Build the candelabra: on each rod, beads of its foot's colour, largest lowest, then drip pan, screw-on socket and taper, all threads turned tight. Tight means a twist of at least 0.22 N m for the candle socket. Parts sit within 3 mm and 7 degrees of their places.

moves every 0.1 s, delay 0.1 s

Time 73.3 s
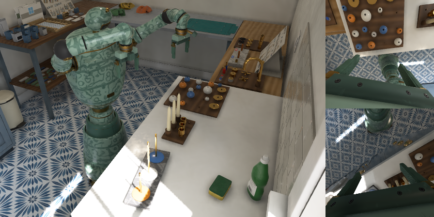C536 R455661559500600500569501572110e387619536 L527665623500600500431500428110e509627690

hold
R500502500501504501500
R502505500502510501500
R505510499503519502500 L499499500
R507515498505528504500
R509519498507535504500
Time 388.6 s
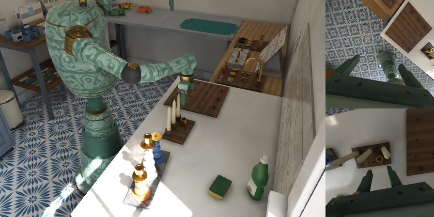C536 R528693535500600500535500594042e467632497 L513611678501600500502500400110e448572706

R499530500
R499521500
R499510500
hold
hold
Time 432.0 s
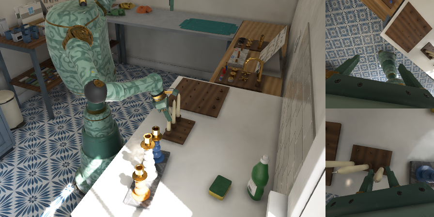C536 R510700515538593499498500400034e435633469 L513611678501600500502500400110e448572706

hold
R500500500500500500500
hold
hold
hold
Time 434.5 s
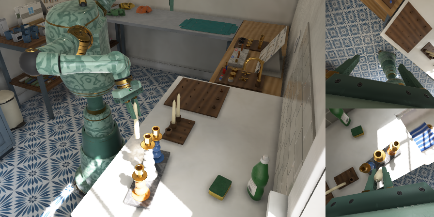C536 R474653450527593474430500428016e387598462 L513611678501600500502500400110e448572706

R502502452499512500500
R505504456499511500500
R505505466499509500500
R504503478499506500500
R502501489499503500500
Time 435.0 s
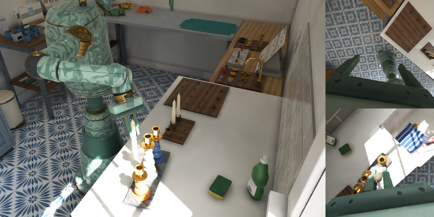C536 R475655427521593469417500444016e393602460 L513611678501600500502500400110e448572706

R501500497
hold
hold
hold
hold
R500500501
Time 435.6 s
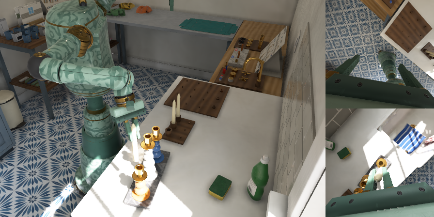C536 R476655425520593469416500445016e394602460 L513611678501600500502500400110e448572706

hold
R500499501
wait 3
R503501493
R507502487
R508503487
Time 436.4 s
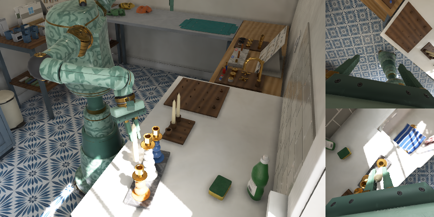C536 R477656424520593469417500445016e396603460 L513611678501600500502500400110e448572706

R506504490
R503504494
R500504497
R499505500
R499505501
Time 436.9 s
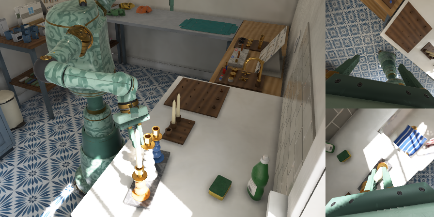C536 R479658420520593469416500445016e399604459 L513611678501600500502500400110e448572706

R500503500
hold
hold
hold
R499500501
R499503500
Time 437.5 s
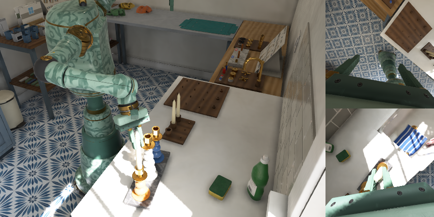C536 R479660420521593469416500445016e399604459 L513611678501600500502500400110e448572706

R500505500
R500505500
R500504500
R499504501
R499505501
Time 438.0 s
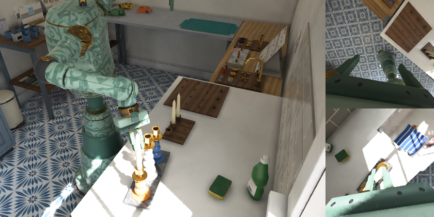C536 R479662420520593468416500445016e399605459 L513611678501600500502500400110e448572706

R500505500
R500505500
R499505500
R499504501
R500504501
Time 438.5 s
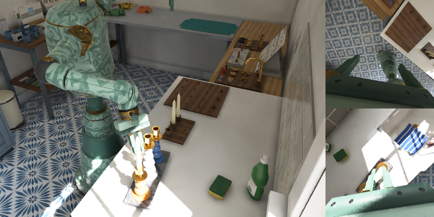C536 R479665420521593468416500445016e399605459 L513611678501600500502500400110e448572706

R500499500
hold
hold
hold
hold
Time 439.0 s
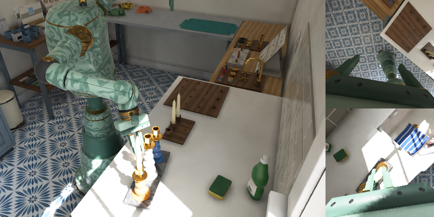C536 R479665420520593469416500445016e399605459 L513611678501600500502500400110e448572706

hold
R500500500500500500524
hold
hold
hold
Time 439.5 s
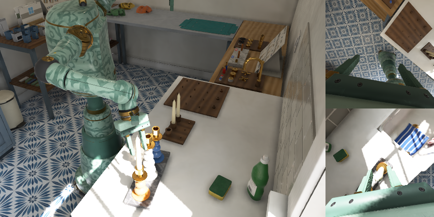C536 R479665420520593469417500445040e399605459 L513611678501600500502500400110e448572706

hold
hold
hold
hold
hold
